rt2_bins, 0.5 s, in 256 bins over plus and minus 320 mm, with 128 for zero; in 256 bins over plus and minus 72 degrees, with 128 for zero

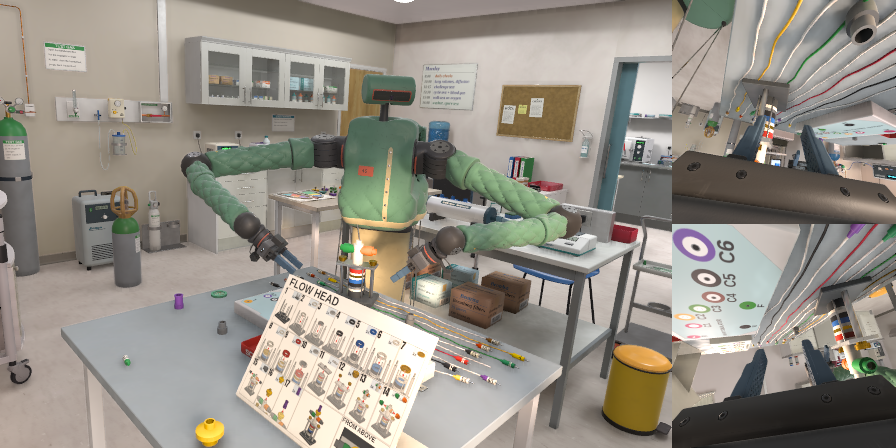R 710 -159 135, 7 83 -56, -100 9 0, 47. L 642 164 126, -12 -72 -68, 98 -20 5, 48. Base. Camera 2131 294 642, -95 -22 -23, -24 97 5

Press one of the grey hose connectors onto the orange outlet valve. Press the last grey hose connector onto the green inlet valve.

0 177 102 114 80 132 127 145 148 144 111 187 119 118 145 128 128 128
